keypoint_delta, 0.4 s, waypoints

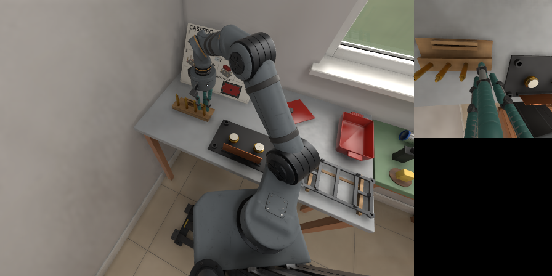R -15 633 573, 0 100 -1, 94 0 33, 31. Base. Head -4 58. Camera 1519, 0 85 53, 100 0 0

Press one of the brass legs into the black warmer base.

R501511500528499511470499491 B500500500 E500500
